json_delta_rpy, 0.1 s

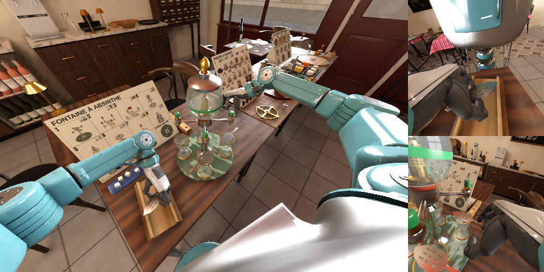R 544 -339 179, -18 47 -87, 93 38 1, 25, tips 16 19 107, 17 75 108, 6 43 74. L 365 50 53, -26 41 -87, 82 57 3, 21, tips 17 -22 107, 17 -71 108, 6 -44 67. Base. Camera 149 -36 573, 60 -30 -74, -45 -89 0

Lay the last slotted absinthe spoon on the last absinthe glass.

{"right": {"grip": 0.27}, "left": {"position": {"x": 1.8, "y": -2.0, "z": 3.1}, "rotation": {"roll": -0.1, "pitch": -0.2, "yaw": 4.1}, "grip": 0.19}}
